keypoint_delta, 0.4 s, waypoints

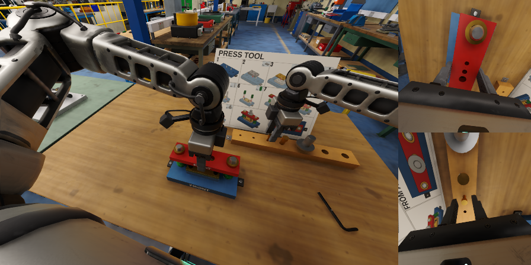R 258 346 326, 0 100 0, -9 0 -100, 32. L 15 315 209, 0 100 0, 28 0 96, 56. Base. Head 19 46. Camera 408, 0 72 70, 100 0 0

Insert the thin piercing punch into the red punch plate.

R500499500498501468503501532 L500500500497501491503501510 B500500500 E500500
